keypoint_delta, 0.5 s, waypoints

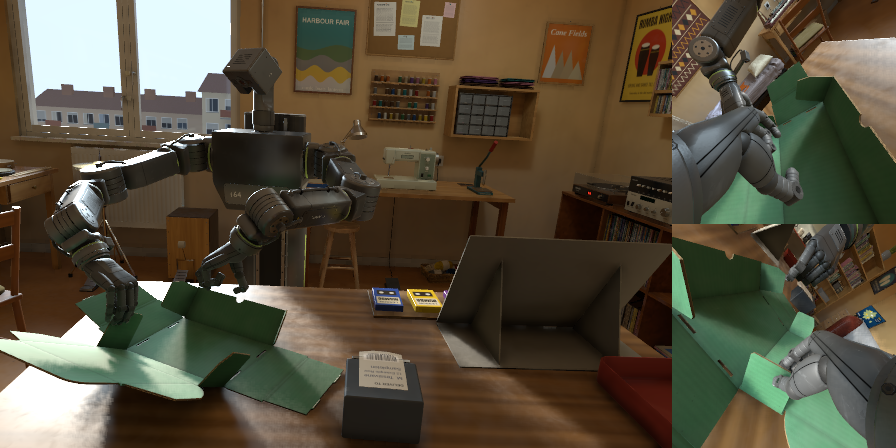R -387 414 801, 5 99 -16, 95 -9 -29, 0, tips 13 34 103, 17 44 105, 3 42 105, -10 41 102, -24 41 92. L -206 371 845, 0 100 0, 99 0 -14, 30, tips 12 -10 91, 13 -68 92, 5 -37 63, -8 -34 56, -18 -33 50. Base. Camera 494, 1 25 97, 100 -6 0

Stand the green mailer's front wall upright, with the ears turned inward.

R500500500t499524487i499480489m502489493r500499499l500500500 L509589516506500501497500498t500500500i500500500m500500500r500500500l501500500
